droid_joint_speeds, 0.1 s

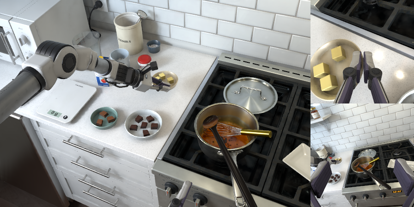R joints 157 -1 128 125 -68 37, 569 -76 1418, 64 76 -7, 74 -64 -22, 96. L joints 97 43 55 94 -31 32, 705 640 1009, 81 -2 -59, -22 -94 -27, 4. Torso joints 845. Camera 408 -361 1976, 17 68 -71, 95 -31 -7

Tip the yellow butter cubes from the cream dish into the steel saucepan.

[0.00, 0.00, 0.00, 0.00, 0.00, 0.00, 0.00, 0.64, 0.03, 0.53, -0.19, 0.32, -0.11, 1.00, 0.000]
